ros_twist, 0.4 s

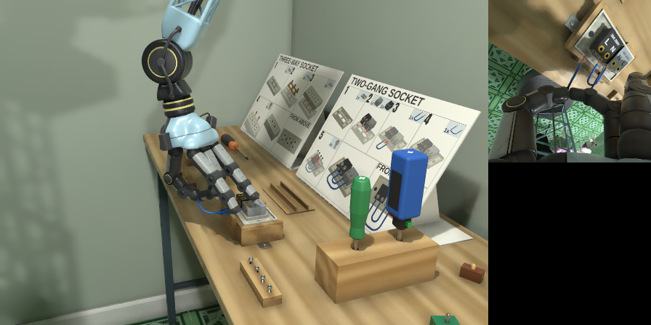R 449 10 72, 5 -22 -97, 14 -96 22, 0, tips 0 -12 157, 30 108 170, 0 7 160, -30 103 172. Camera -110 -606 459, 70 62 -35, 66 -75 0

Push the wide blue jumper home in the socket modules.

twist: {linear: {x: 0.004, y: -0.003, z: -0.029}, angular: {x: 0.00, y: 0.00, z: 0.00}}
gripper: {position: 0.000}
thumb: {thumb_x: 0.000, thumb_y: 0.000, thumb_z: 0.000}
index: {index_x: 0.000, index_y: 0.007, index_z: -0.005}
middle: {middle_x: 0.000, middle_y: 0.002, middle_z: 0.000}
ring: {ring_x: 0.000, ring_y: 0.011, ring_z: -0.006}
